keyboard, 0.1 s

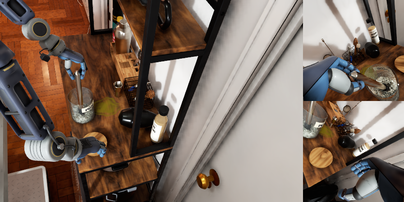R -108 755 370, 0 100 -1, 78 0 63, 53, tips 12 7 105, 18 72 105, 4 72 105, -11 73 103. L -194 723 677, 10 96 -28, -94 0 -34, 15, tips 13 -23 104, 18 -52 106, 4 -49 105, -10 -44 102. Camera 916, 10 77 63, 99 -12 0

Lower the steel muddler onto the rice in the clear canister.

L> x15
